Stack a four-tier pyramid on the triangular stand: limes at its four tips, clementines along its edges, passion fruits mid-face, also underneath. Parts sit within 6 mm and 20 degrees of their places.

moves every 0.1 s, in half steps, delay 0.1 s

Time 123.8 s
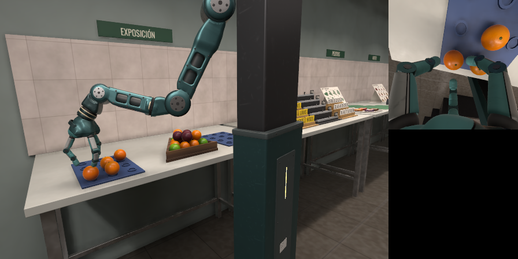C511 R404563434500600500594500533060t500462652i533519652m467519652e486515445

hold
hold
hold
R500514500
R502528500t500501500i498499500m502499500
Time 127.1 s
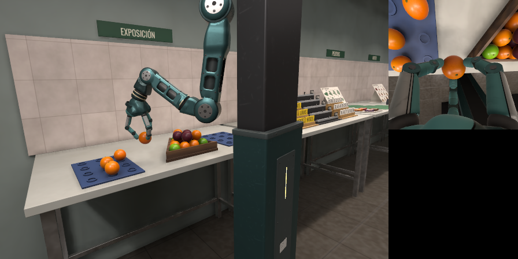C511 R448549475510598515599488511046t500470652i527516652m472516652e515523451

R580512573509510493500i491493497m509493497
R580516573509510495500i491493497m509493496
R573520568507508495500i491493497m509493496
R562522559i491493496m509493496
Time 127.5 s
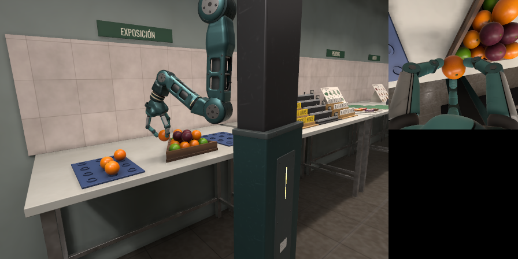C511 R466552491515597520599484502046t500470652i527516652m472516652e523524448

R546522545i491493497m509493497
R530522529502500500500i491493497m509492497
R516518516i491493497m509492497
R507512509i491493496m509492496
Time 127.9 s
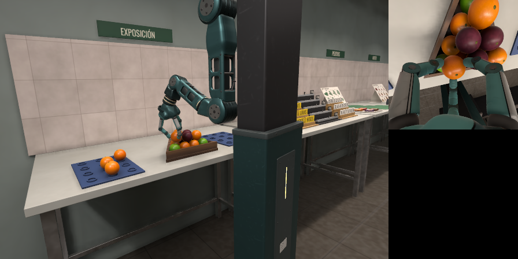C511 R477556501517596521599483501046t500470652i527516652m472516652e526524445

R502506504t500503499i496496498m505496498
R500502502t500501500i499500500m501500500
Rt500499500i501500500m499500500
Rt500498500i501501500m499501500
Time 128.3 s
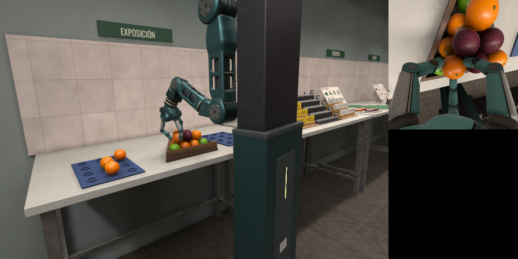C511 R478558503517596522598483501047t500469652i528516652m472516652e526524444

Ri501501500m499501500
hold
hold
hold
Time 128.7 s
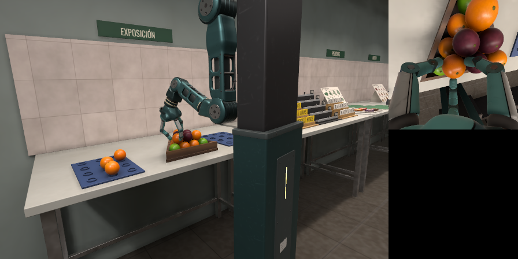C511 R478558503517596522598483500051t500467652i530517652m470517652e526524444

R496488497
R489476491t500498500i502501500m499501500
R465466478498496500500t500494500i504502500m496502500
R441464465496488500500t500494500i504502500
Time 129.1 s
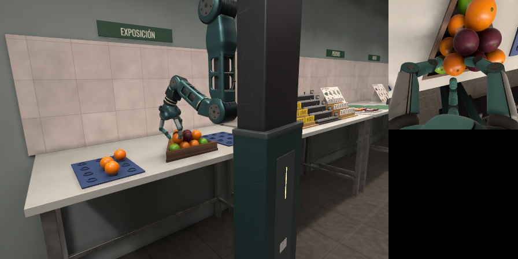C511 R477556502517596522598483500052t500467652i530517652m470517652e526524445

R424474453492482503500i503502500m497502500
R413490448488478503500t500498500
R409504447486474504500
R409510447487472506500
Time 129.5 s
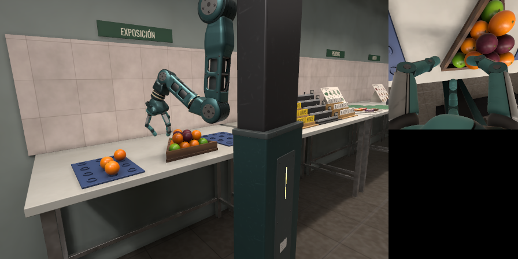C511 R461550492513597519598484513062t500461652i534520652m466520652e518524451

R411516447487474506500
R413520446487474506500
R411522447487474508500
R411524449489474507500
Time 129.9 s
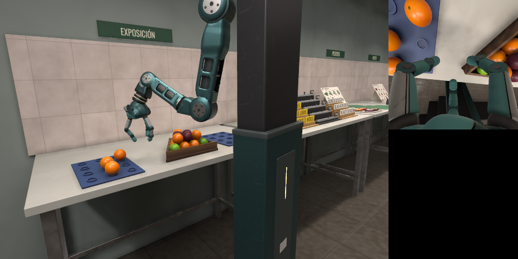C511 R441554480507599512593489534062t500460652i534520652m466520652e508522455

R411524449489474505500
R413524450487474506500
R417522452489478505500
R426520457493484505500
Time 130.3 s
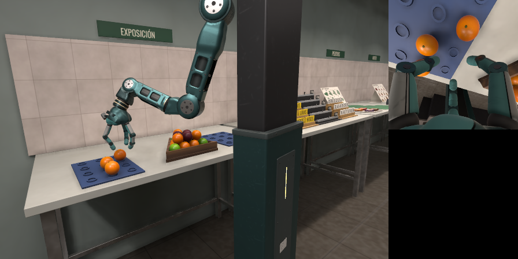C511 R422559468502600504585496553062t500460652i534520652m466520652e496519456

R446516468495490505500
R465512480
R485506492
hold
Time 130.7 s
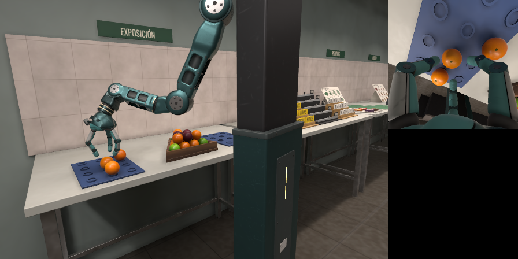C511 R409562461500600500580500560062t500460652i534520652m466520652e487515456

hold
R500500502
hold
R500506500
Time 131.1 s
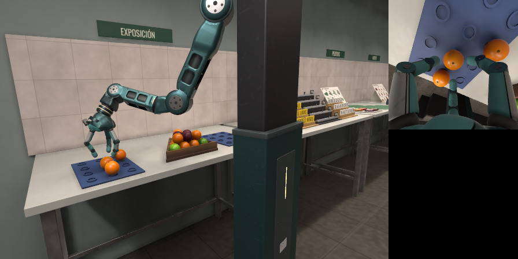C511 R409563460500600500580500560062t500460652i534520652m466520652e487515456

R500516500
R500528500
R500536502
R502536500i499499500m501499500
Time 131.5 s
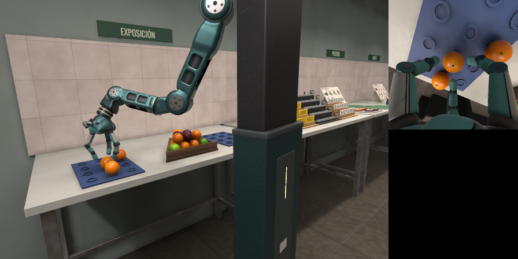C511 R409566460500600500580500559062t500460652i534520652m466520652e487515456

R502530500t500504500i495497499m505497499
R500520500t500501500i499499500m502499500
R500512500t500504500i496498500m504498500
R500506500t500504501i497498501m503498501
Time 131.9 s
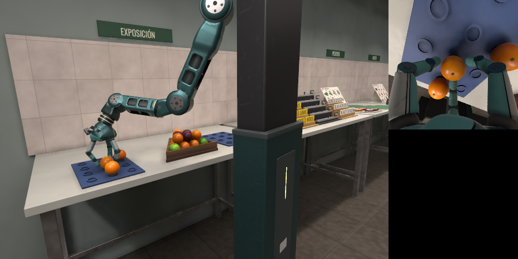C511 R409573460500600500580500560057t500463652i532518652m469518652e487516456

R500502500m504498500
Rt500505500i496498500m499500500
Rt500502500i499499500m501499500
Rt500504498i495497498m506496498
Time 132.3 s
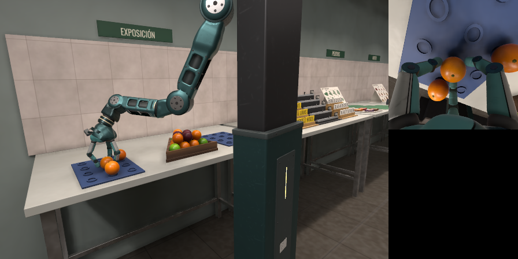C511 R409573460500600500580500559051t500467653i529517653m470517653e487516456

Rt500507498i490495497m511493497
Rt500509497i488493496m513493496
R502494504
R509484507
R523472519500502500500
R543462537502506500500
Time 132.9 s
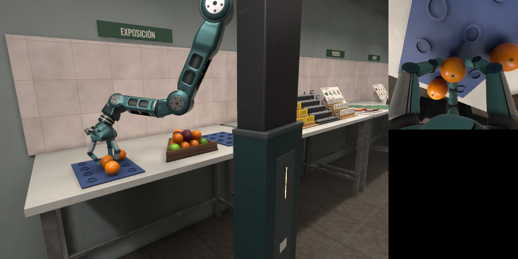C511 R410572461500600500580500559048t500468652i528516652m472516652e488516456

R559458551502514500500
R570458560502522500500
R574460563502526500500
R575462565502528500500
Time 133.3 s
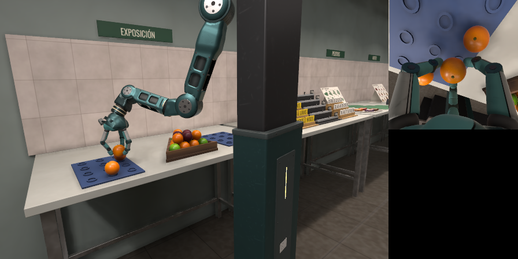C511 R421563472499600501586500551047t500468652i528516652m472516652e497519457

R573466566504530500500
R575468565504530500500
R577468565504528500500
R575468567504528500500t500507498m507496497
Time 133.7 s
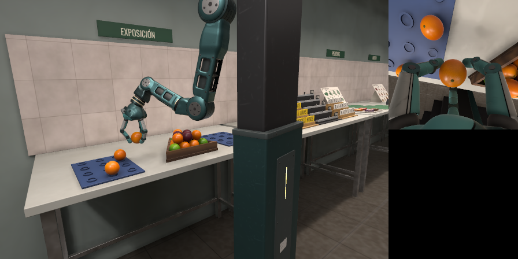C511 R438555486499600503595500531043t500469652i526515652m475515652e508522457

R575470567504528500500
R577474567502530500500
R577476569502530500500
R577476569504528500500
